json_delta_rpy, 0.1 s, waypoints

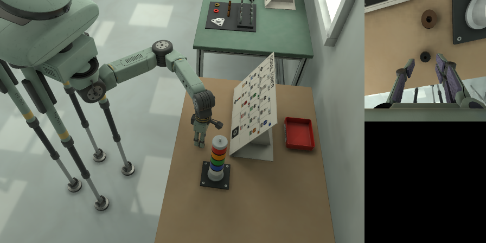R 695 125 58, 0 -1 -100, 14 -99 1, 50. Base. Camera 1019 -577 1147, -32 53 -78, 87 49 -2

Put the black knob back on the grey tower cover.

{"arm": {"position": {"x": 0.0, "y": 0.0, "z": -20.0}, "rotation": {"roll": 0.4, "pitch": -1.2, "yaw": -0.4}}, "base": {"forward": 0.3, "left": 0.1, "turn_left": 0.0}}
